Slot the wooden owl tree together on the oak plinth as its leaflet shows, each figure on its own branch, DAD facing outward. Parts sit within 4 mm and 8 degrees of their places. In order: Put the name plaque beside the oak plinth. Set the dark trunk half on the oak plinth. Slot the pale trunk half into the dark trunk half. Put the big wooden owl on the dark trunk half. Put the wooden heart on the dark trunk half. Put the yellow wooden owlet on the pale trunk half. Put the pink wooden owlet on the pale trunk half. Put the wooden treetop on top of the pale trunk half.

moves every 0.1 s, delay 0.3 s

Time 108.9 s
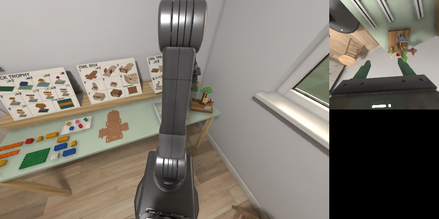C547 R553606404538592493519500598080e509512329

hold
hold
hold
hold
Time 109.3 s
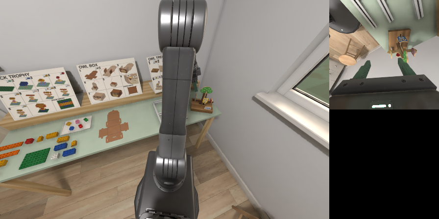C547 R553606404538592493519500598080e509512329

hold
hold
hold
hold
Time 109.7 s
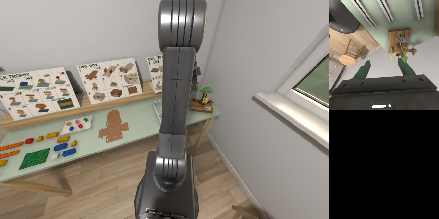C547 R553606404538592493519500598080e509512329

done
